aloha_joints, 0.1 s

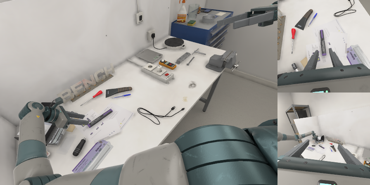R joints 52 20 -15 100 -79 81 -15, 619 -24 1340, 1 98 -19, 96 -6 -28, 128. L joints -5 60 22 71 -90 85 -76, 467 693 945, 37 -42 -83, -74 -67 0, 46. Torso joints 850. Camera 35 326 1568, 70 6 -71, -1 -100 -9
[-0.091, 1.048, 0.389, 1.231, -1.578, 1.486, -1.333, 0.36, 0.906, 0.341, -0.270, 1.749, -1.377, 1.414, -0.268, 1.00, 0.850]

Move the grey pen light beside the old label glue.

[-0.071, 1.051, 0.361, 1.205, -1.585, 1.485, -1.354, 0.36, 0.906, 0.341, -0.270, 1.750, -1.376, 1.415, -0.268, 1.00, 0.850]
